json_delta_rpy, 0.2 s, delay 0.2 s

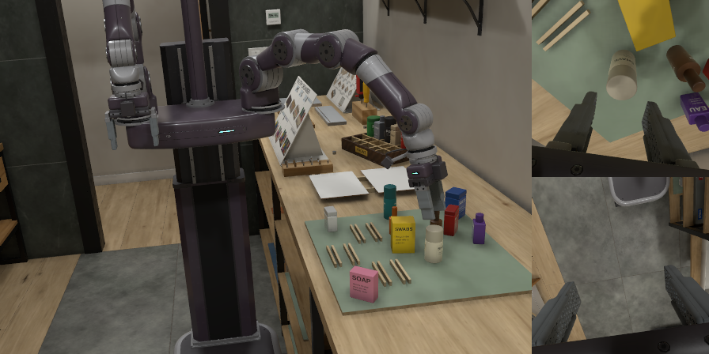R 307 -165 316, 0 0 -100, 0 100 0, 94. L 529 539 142, 17 17 -97, -70 71 0, 52. Base. Camera 1725 42 705, -94 8 -34, 11 99 -7

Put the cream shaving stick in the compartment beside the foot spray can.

{"left": {"position": {"x": 0.2, "y": 0.6, "z": -7.4}, "grip": 0.64}}
